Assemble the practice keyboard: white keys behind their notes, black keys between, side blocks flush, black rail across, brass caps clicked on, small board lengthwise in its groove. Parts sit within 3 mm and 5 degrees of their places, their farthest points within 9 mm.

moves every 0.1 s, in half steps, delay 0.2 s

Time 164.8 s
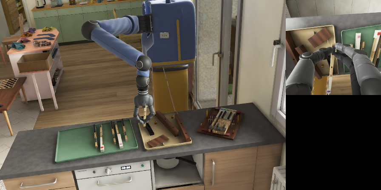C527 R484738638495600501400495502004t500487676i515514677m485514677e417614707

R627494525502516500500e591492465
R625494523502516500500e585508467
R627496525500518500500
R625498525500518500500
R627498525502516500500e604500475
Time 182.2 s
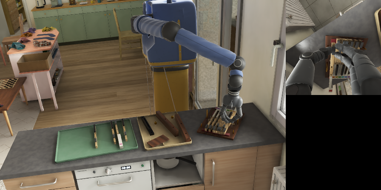C527 R612750639495600507411492545004t500487676i515514677m485514677e533622698

R498510504
R500502504500500500500
hold
hold
hold
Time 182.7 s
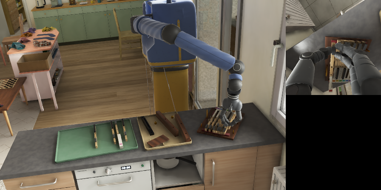C527 R612754639495600507411492545004t500487676i515514677m485514677e534626697

hold
R496498502
R494498503
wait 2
R500496504
hold
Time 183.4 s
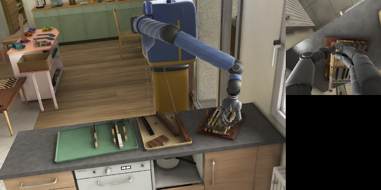C527 R611754639495600507411493546004t500487676i515514677m485514677e533626697

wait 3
R503500506496500502500
R505502508490502505500e512516503
R505504508488502505500e508518501
R503504506490502505500e508520501
R501508506
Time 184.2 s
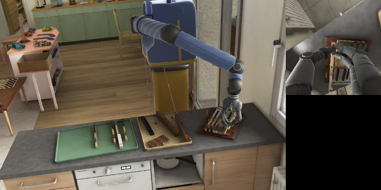C527 R612755640493600503412492547004t500487676i515514677m485514677e533626697

R500514504t500526486m500477489
R500520502
R500518504498498502500
R500516504496498502500
R502512504
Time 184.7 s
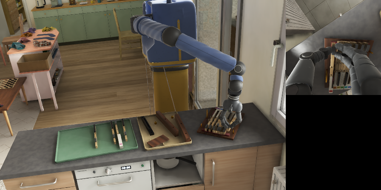C527 R612758640491600500412492547004t500487676i515514677m485514677e534630697

R500506504498500500500
hold
R498496502
hold
Rt500520490i500483492m500483492
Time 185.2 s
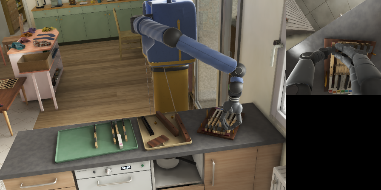C527 R612761640490599498412492546004t500487676i515514677m485513677e535632697

Rt500507498i500494498m500494498
Rt500499500i500501500m500501500
Rt500498500i500502500m500502500
Rt500497499i500503500m500503500
hold
hold
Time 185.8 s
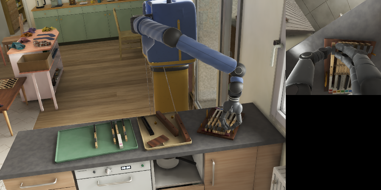C527 R612761640490599498412492547009t500484677i515516678m485515678e535631697

Rt500498500
Ri500501500m500501500
Rt500498501
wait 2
R500484502
R498470502
R492450503500498500500
